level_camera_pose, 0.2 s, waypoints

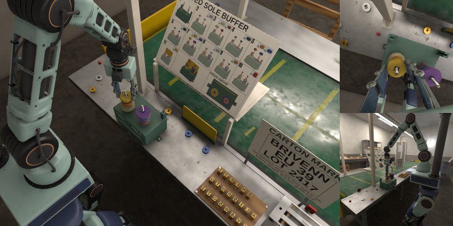R -171 881 699, -1 100 0, 98 1 -21, 48. Base. Camera 1060, 0 82 57, 100 0 0
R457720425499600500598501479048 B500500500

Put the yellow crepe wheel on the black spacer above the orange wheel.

R457723425500600500598500478038
